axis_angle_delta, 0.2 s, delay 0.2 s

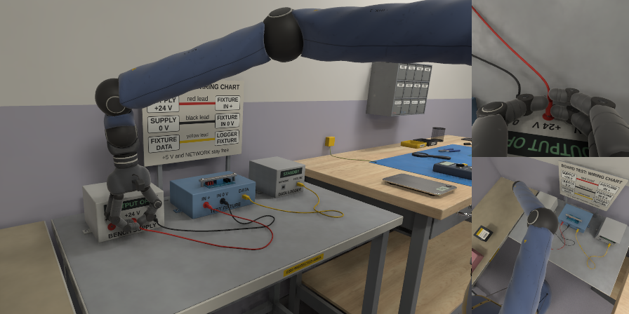R 905 79 40, -2 -10 -100, 16 98 -10, 1, tips 0 -15 159, 15 6 161, -15 11 161. Base. Camera 146 471 437, 68 -69 -23, -71 -70 3

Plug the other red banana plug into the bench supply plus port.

position: 1.1 -0.3 0.0; rotation: -0.49 0.05 -0.87 0.1; gripper: 0.0; thumb: 0.0 1.9 -1.3; index: 0.0 -1.6 -1.1; middle: 0.0 -1.7 -1.0
base: 0.0 0.0 0.0
